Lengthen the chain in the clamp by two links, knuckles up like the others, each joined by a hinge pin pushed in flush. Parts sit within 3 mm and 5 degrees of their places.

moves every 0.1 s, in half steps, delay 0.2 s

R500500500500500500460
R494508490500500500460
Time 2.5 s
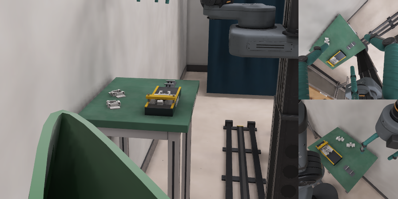C519 R504536690493600495516506599128e553458655

R484522478499500502460
R473538460497498505460
R460554442495496509460
R452564431495494511465
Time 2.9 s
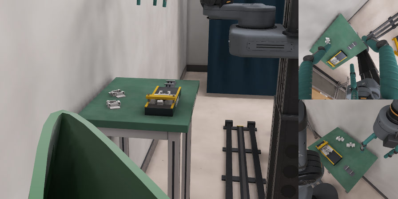C519 R501541686491599494515508599105e552458653

R450568427494492512500
R450570427494492512500
R451570428495494513500
R451570428495494513500
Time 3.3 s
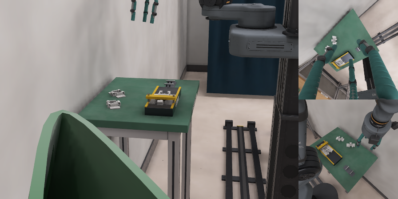C519 R490556670484598488509513599070e546459649

R451570428496492512500
R451572428497492510500
R451574428497492510500
R450574430497492510500
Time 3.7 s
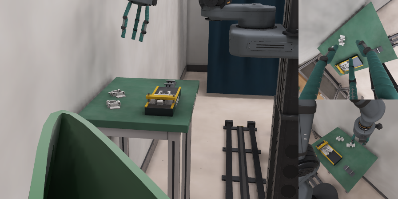C519 R480570656478596485503516599070e539461647

R453576433500492509500
R457578435501492507500
R459578439502494505500
R465570451503496504500
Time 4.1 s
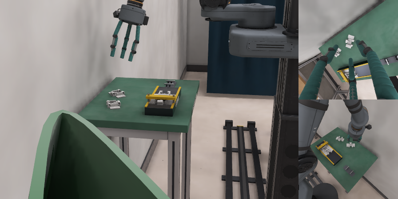C519 R469590640474595482495518598070e520471643

R473562461501496503500
R482546477
R491530491
R495514497
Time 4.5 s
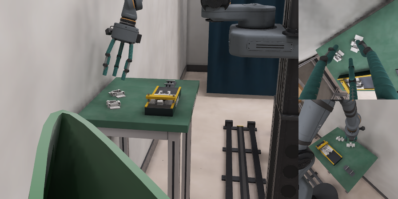C519 R463604631474595482493517598070e508481638

R496504498
hold
hold
hold
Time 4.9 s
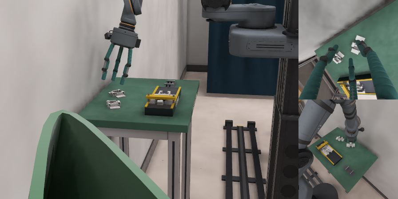C519 R462606631473594482492517598070e507483637

R500514504500498500500
R500528509
R499532511
R497532510502498501500
R499534506
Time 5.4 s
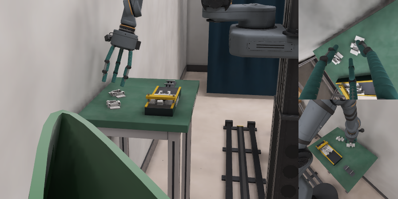C519 R462610632473594481492517598070e505486639

R500530504
R499524502
R500514500
R500506500
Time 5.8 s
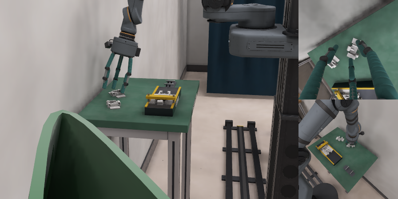C519 R462617633473594482491516598070e503492639

hold
R500500500
hold
R500500500500500500476
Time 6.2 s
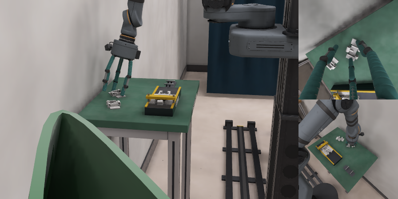C519 R462618633473594482491516598070e503493639

hold
hold
hold
hold
hold
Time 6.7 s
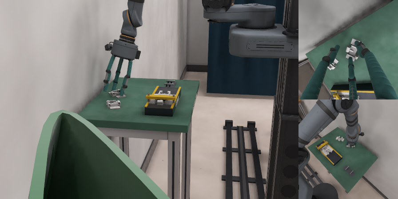C519 R462618633473594482491516598053e503493639

hold
R500500500500500500495
hold
hold
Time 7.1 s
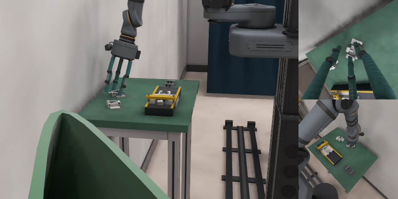C519 R462618633473594482491516598049e503493639

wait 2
R503480499500498500500
R504454497498494499500
R512428495498486499500
R524410492498478499500
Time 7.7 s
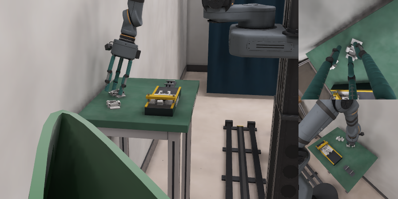C519 R462615633473594482489516598049e504489639

R544406484496472498500
R562412480497468496500
R578424475497466496500
R591442470497464496500
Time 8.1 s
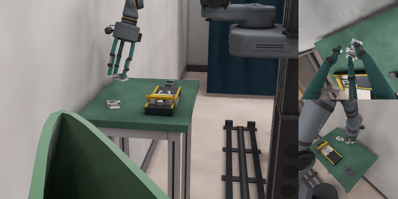C519 R469595630476594477473517595049e517472640

R600462466498464495500
R600480466498466495500
R572496474498476495500
R539506484497486496500
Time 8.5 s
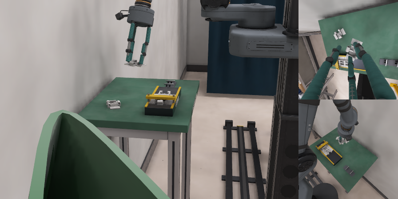C519 R489584624484594471450518585049e532463637

R525510490499490497500
R523508494501492498500
R524506492501492498500
R524506492500492500500
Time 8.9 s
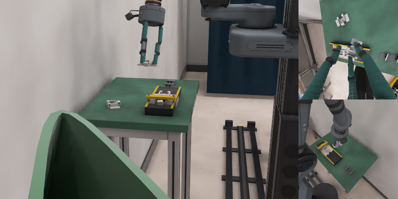C519 R498584620489594469441519578049e533462636

R522508493500492500500
R519508494498492499500e498504481
R527514491499492497500e498510470
R548540482502484496500e484520474
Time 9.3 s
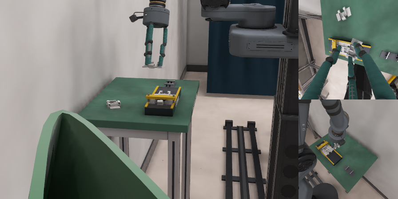C519 R503586619491594468436519575049e533462635

R560564479504478497500e472536484
R548568486503480499500e471548494
R528560494501484498500e477548502
R513544497
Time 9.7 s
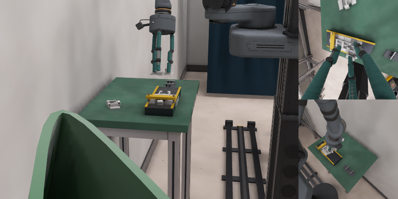C519 R512596615496594467428521566049e528470632

R504526500503496499500
R502512501
hold
hold
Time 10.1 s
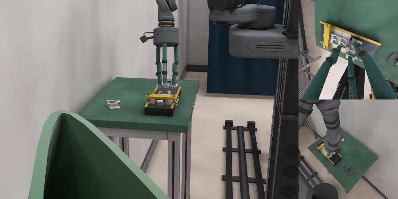C519 R515604614499594467424521561049e525476632

hold
hold
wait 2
R496518498
R496532495501498498500
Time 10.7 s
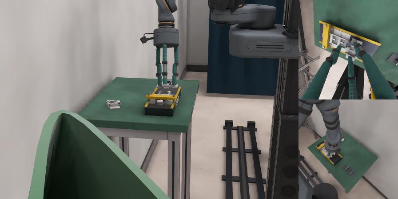C519 R515604614499595467424521561049e525476632

R497528496
R498514495
R497506492
R494506490
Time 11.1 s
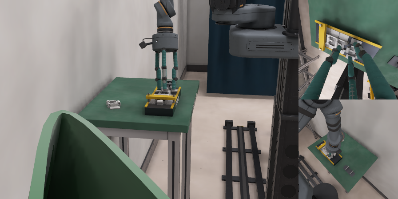C519 R515609614501595468423521561049e522480633

R492506489497500501500
R492506489496500503500
R493506487499500506500
R497508485499500511500
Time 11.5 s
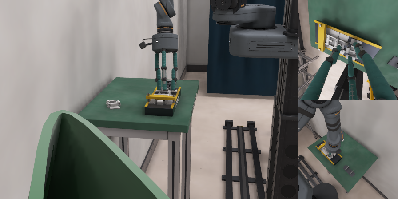C519 R514609614500595469423520561049e522481632

R497508480
R495508475
R494508468
R493506465
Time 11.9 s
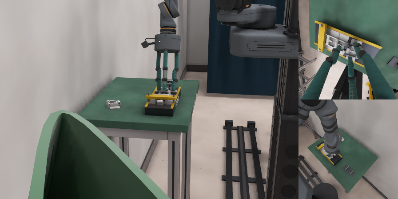C519 R514610614496596471422515561049e525481629

R494506463
hold
hold
hold
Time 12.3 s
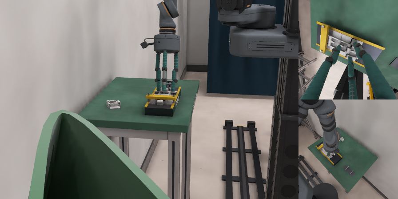C519 R514610610495596471422515561049e525481627

hold
hold
hold
R501504498510500498500
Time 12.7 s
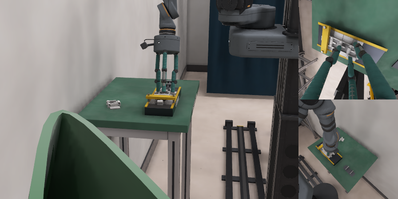C519 R514610610495595469422516561049e526482627

R500502504521500497500
R502500514519500498500
R503498521
R503494521502502505500
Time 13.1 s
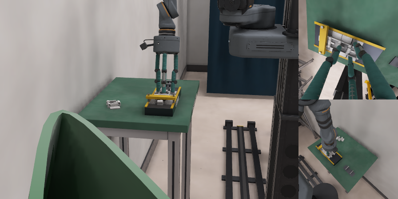C519 R514610611496598480423510563049e526480621

R501490516502500510500
hold
hold
R497500501
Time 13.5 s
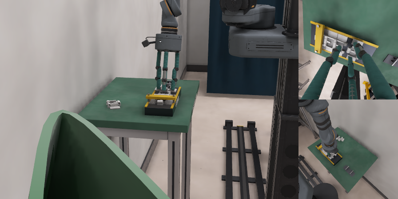C519 R514609614492598481422506563049e531479622

hold
hold
hold
hold
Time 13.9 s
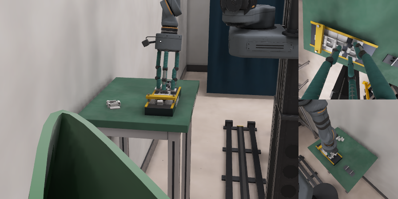C519 R514609615492598481422506563049e531479622

hold
hold
hold
R501504498500502500500
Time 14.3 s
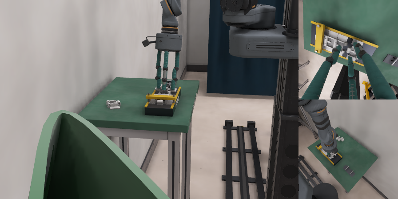C519 R514609614492598481422506563049e531479622

R501508498501502498500
R501508498
R498508499
R501506498
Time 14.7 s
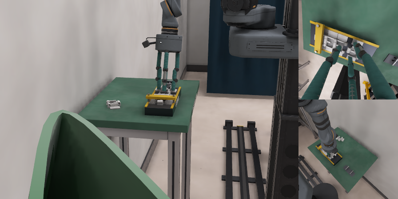C519 R514610614493598482423506563049e530480622

R504502497
R505500496
R503500495499500497500
R498504495499500493500
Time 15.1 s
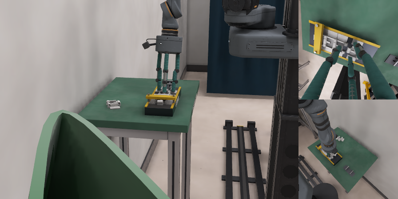C519 R515611614493598482423506563049e530480621

R498506495498500490500
R497504492
R497502487498500499500
R497502483
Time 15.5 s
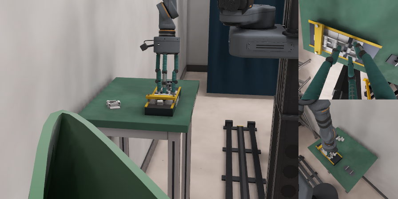C519 R514611613498598482423510563049e525480622

R497502485
R496502491
R497504496
hold
